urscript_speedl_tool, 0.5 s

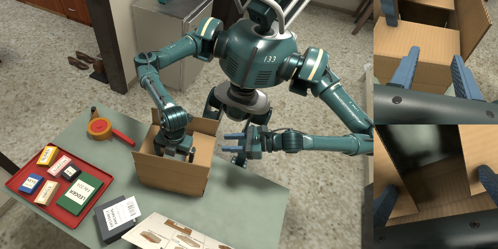R -6 684 390, 1 100 -1, 95 -1 -31, 110. L 178 647 433, -89 40 22, 26 5 96, 44. Base. Camera 893, 4 79 62, 100 -6 0

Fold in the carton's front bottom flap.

speedl(in_tool([0.000, 0.000, 0.000, 0.00, 0.00, 0.00]), a=5) # right
rq_move(1) # right
speedl(in_tool([0.058, 0.110, 0.081, 0.11, 0.23, 0.01]), a=5) # left
rq_move(154) # left
set_base([0.000, 0.000, 0.000])
